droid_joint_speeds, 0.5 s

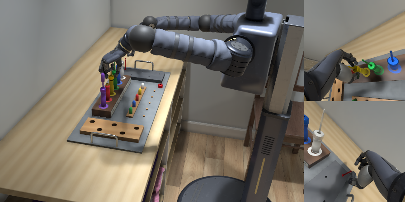R joints 70 37 -71 80 -119 50 -162, 689 -156 102, 11 5 -99, 89 44 12, 13, tips 18 27 106, 17 67 108, 6 43 74, -10 40 66, -22 39 60. L joints 105 29 -113 98 64 -81 103, 600 153 145, -2 3 -100, -86 -50 0, 25, tips 15 -27 124, 24 -67 125, 6 -67 125, -10 -41 60, -22 -40 54. Torso joints 682. Base. Camera -101 1437 854, 31 -81 -50, -92 -39 5

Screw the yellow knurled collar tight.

[0.00, 0.00, 0.00, 0.00, 0.00, 0.00, 0.00, 0.87, 0.000, 0.000, 0.000, 0.000, 0.000, 0.000, 0.000, 0.000, 0.000, 0.000, 0.000, 0.000, 0.000, 0.000, 0.000, -0.16, -0.55, 0.05, -1.03, 0.76, -0.84, 1.28, 0.74, 0.000, 0.000, 0.000, 0.000, 0.000, 0.000, 0.000, 0.000, 0.000, 0.000, 0.001, 0.007, 0.000, 0.001, 0.006, -0.002, 0.000, 0.000, 0.000]
